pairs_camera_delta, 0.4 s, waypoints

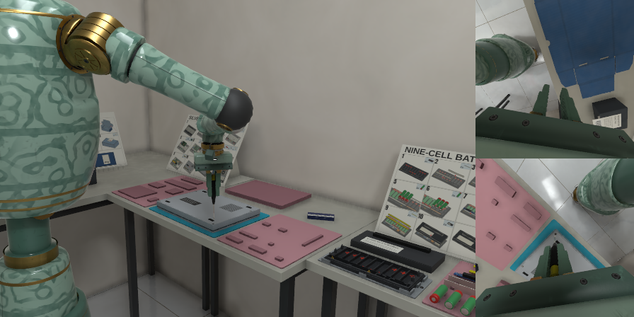R -74 102 1222, 0 98 21, -98 5 -19, 12. L -763 -12 1389, -1 97 23, -25 -22 94, 22. Base. Camera 506, 1 -97 -22

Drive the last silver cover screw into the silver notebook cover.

R: position x=-2 y=+0 z=-2 rotation rx=+0.1 ry=-51.4 rz=-12.2 grip=-12 | L: position x=+0 y=-1 z=+0 rotation rx=-0.1 ry=+0.0 rz=+0.1 | base forward=+0 left=+0 turn_left=+0.0
